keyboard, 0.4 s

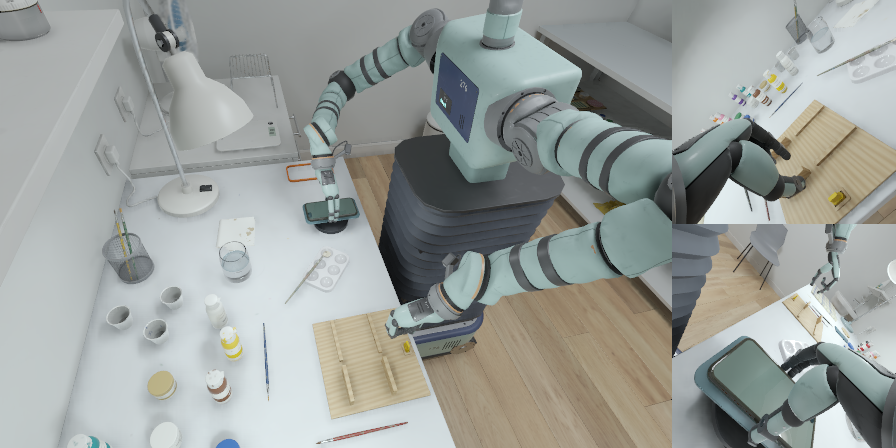R 11 700 706, 0 100 -2, 21 -2 -98, 70, tips 12 -5 105, 17 78 105, 4 77 105. L 153 655 324, 0 100 0, 97 0 22, 15, tips 13 -20 104, 13 -58 106, 5 -36 62. Base. Camera 756, 3 73 68, 100 -4 0

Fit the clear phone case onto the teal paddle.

R> z10 thumb 1 -8 -2 index 0 10 -1 middle 0 9 0
